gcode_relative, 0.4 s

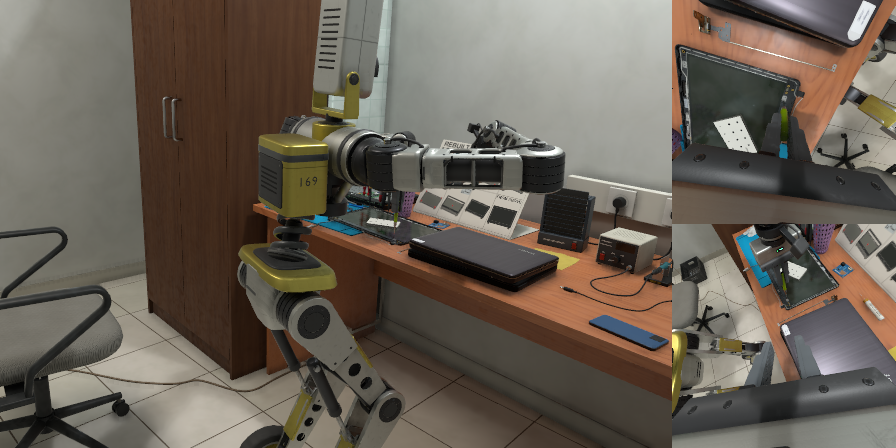R 379 -55 997, 0 71 -71, 100 0 0, 30. L 395 206 861, 0 3 -100, -96 -29 0, 10. Base. Camera -632 -1185 1320, 48 83 -29, 87 -49 4

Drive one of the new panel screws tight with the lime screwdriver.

T2 G91 G1 X-1.0 Y-0.9 Z-0.1 A-0.5 B1.0 C-25.0 S0.2
